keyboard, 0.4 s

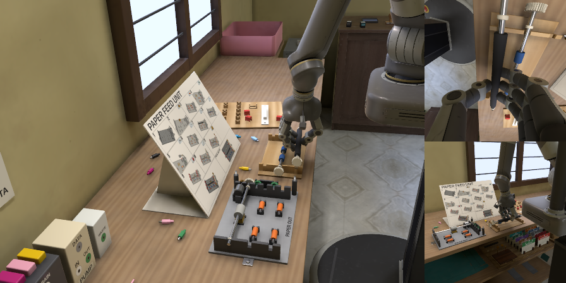R 242 614 1161, 2 96 28, -98 -3 20, 12, tips 0 -18 175, 30 14 177, 0 17 178, -30 14 177. Base. Camera 686, -3 46 89, 100 6 0

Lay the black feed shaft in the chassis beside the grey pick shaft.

> a30 r20 s60 q32 x12
